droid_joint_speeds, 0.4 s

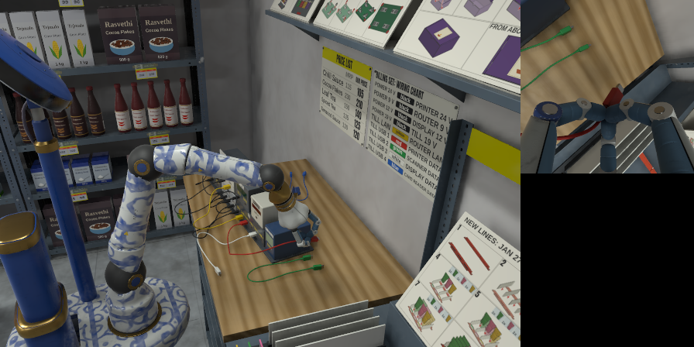R joints -22 14 -48 95 22 50 36, 569 -156 1054, 46 -8 -89, 29 -93 23, 0, tips 0 -10 133, 5 2 131, -7 6 134. Torso joints 439. Base. Camera 32 -994 1790, 37 81 -46, 90 -43 -2

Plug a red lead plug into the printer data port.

[0.08, -0.20, 0.02, -0.53, -0.13, 0.71, -0.14, 1.00, 0.000, 0.000, 0.000, 0.000, 0.000, 0.000, 0.000, 0.000, 0.000, 0.000, 0.000, 0.000, 0.000]
